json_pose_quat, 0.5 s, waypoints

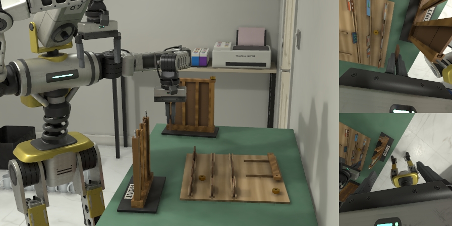R 340 31 489, 0 0 -100, 0 -100 0, 110. L 311 315 236, 1 1 -100, -66 -75 -1, 5. Base. Camera 1604 -609 762, -78 55 -30, 58 81 -1
{"right": {"position": [0.340, 0.031, 0.489], "rotation": [0.000, -1.000, 0.000, 0.000], "gripper": 0.110}, "left": {"position": [0.311, 0.315, 0.236], "rotation": [0.004, -0.935, 0.354, -0.002], "gripper": 0.005}, "base": [0.000, 0.000, 0.000]}

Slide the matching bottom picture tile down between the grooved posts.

{"left": {"position": [0.334, 0.224, 0.307], "rotation": [0.004, -0.934, 0.358, -0.001]}}
